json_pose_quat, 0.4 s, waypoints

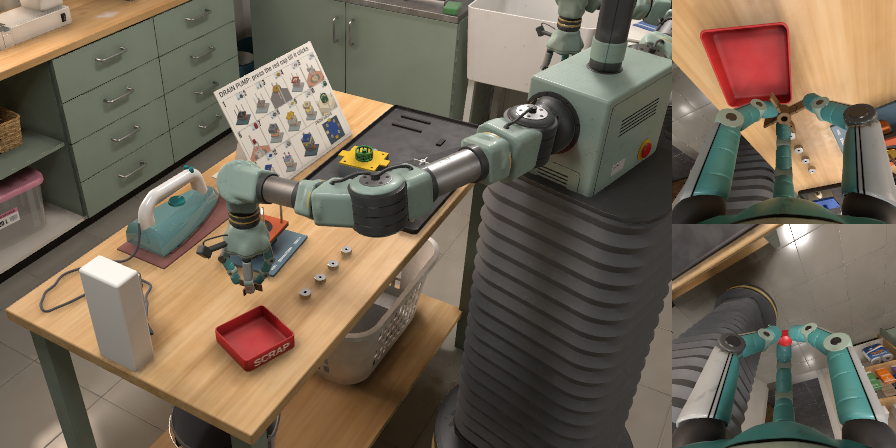R 334 -398 226, 0 0 -100, -63 -78 0, 10, tips 0 -12 146, 12 7 146, -11 6 146. L 346 663 117, 0 0 -100, 94 35 0, 24, tips 0 32 147, 12 -7 146, -11 -7 145. Base. Camera -609 1332 1060, 60 -57 -57, -69 -72 0
{"right": {"position": [0.334, -0.398, 0.226], "rotation": [0.000, -0.943, 0.333, -0.002], "gripper": 0.010, "thumb": [0.000, -0.012, 0.146], "index": [0.012, 0.007, 0.146], "middle": [-0.011, 0.006, 0.146]}, "left": {"position": [0.346, 0.663, 0.117], "rotation": [0.000, -0.569, -0.822, 0.001], "gripper": 0.024, "thumb": [0.000, 0.032, 0.147], "index": [0.012, -0.007, 0.146], "middle": [-0.011, -0.007, 0.145]}, "base": [0.000, 0.000, 0.000]}

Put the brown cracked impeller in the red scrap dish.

{"right": {"gripper": 0.000, "thumb": [0.001, -0.006, 0.144], "index": [0.003, 0.001, 0.141], "middle": [-0.005, 0.003, 0.144]}, "left": {"position": [0.306, 0.699, 0.078], "rotation": [0.000, -0.569, -0.823, -0.001], "gripper": 0.009, "thumb": [0.000, 0.017, 0.142], "index": [0.008, 0.002, 0.142], "middle": [-0.007, 0.002, 0.141]}}
